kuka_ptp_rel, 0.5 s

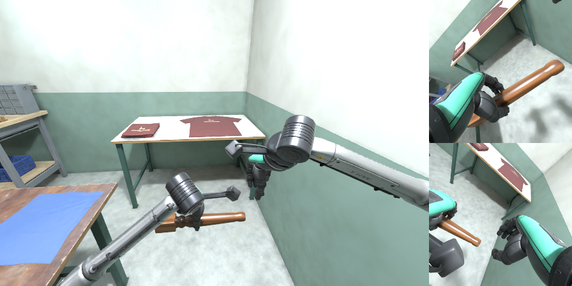R joints 77 54 -59 124 -124 92 -119, 474 -152 270, 0 0 -100, 100 0 0, 34, tips 15 22 124, 21 71 125, 4 71 125, -12 72 122, -28 74 109. L joints 48 18 -51 111 17 -100 55, 487 11 153, -1 -1 -100, -100 -1 1, 29, tips 15 -22 124, 24 -66 125, 6 -67 125, -10 -43 56, -22 -42 51. Torso joints 284. Base. Head -5 20. Camera 133 -8 572, 90 -8 -42, -9 -100 1

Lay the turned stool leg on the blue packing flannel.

R: PTP_REL {A1 -0.01, A2 -0.09, A3 -0.05, A4 -0.22, A5 -0.04, A6 -0.07, A7 -0.10}
R: GRIP(33.9)
L: PTP_REL {A1 0.03, A2 -0.04, A3 0.02, A4 -0.22, A5 0.04, A6 0.12, A7 -0.07}
L: GRIP(14.5)
SET_base({forward 14.9, left 0.0, turn_left 0.00})
